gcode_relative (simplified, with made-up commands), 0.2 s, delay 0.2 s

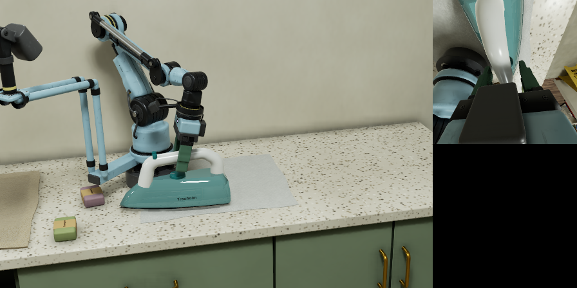R 150 -68 117, -16 -16 -97, 71 -71 0, 60. Camera 1200 -1375 844, -54 75 -38, 82 57 -4

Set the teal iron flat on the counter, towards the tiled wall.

G91 G1 X0.0 Y0.0 Z0.0 A0.0 B0.0 C0.0 S20.0
